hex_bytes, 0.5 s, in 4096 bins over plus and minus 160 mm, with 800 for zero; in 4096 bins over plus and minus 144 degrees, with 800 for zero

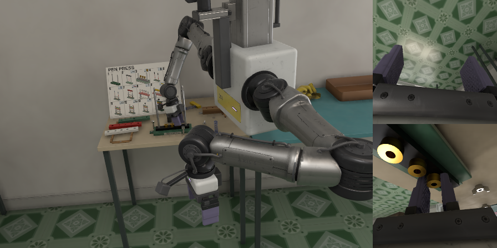R -104 818 1663, 23 97 -13, 47 0 88, 21. L -5 579 701, 0 100 0, -30 0 95, 94. Base. Camera 1628, -4 45 89, 100 8 0

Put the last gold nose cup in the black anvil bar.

80B802824800800800AC2800800800800800800000800800800
